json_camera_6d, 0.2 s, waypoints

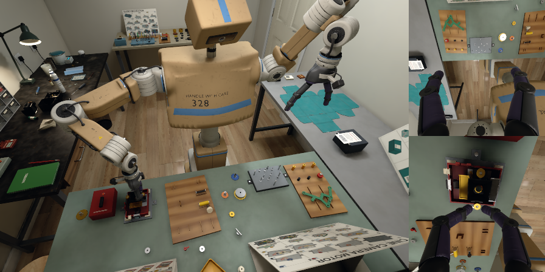R -284 251 866, 1 70 71, -24 -69 68, 16, tips 0 -16 146, 0 16 147. L 362 -110 681, 1 70 71, -98 15 -13, 126, tips 0 75 146, 0 -74 147. Base. Camera 888, -1 -70 -71
{"right": {"position": [-0.284, 0.251, 0.866], "rotation": [-0.970, 0.180, -0.166, -0.245, -0.692, 0.679], "gripper": 0.016, "thumb": [0.000, -0.016, 0.146], "index": [0.000, 0.016, 0.147]}, "left": {"position": [0.362, -0.110, 0.681], "rotation": [0.197, 0.699, -0.688, -0.980, 0.145, -0.133], "gripper": 0.126, "thumb": [0.000, 0.075, 0.146], "index": [0.000, -0.074, 0.147]}, "base": [0.000, 0.000, 0.000]}

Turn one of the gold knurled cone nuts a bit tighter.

{"right": {"position": [-0.282, 0.253, 0.870], "rotation": [-0.919, 0.286, -0.270, -0.393, -0.656, 0.645], "gripper": 0.016, "thumb": [0.000, -0.016, 0.146], "index": [0.000, 0.016, 0.147]}, "left": {"position": [0.362, -0.110, 0.680], "rotation": [0.198, 0.699, -0.687, -0.980, 0.146, -0.133], "gripper": 0.126, "thumb": [0.000, 0.075, 0.146], "index": [0.000, -0.074, 0.147]}, "base": [0.000, 0.000, 0.000]}
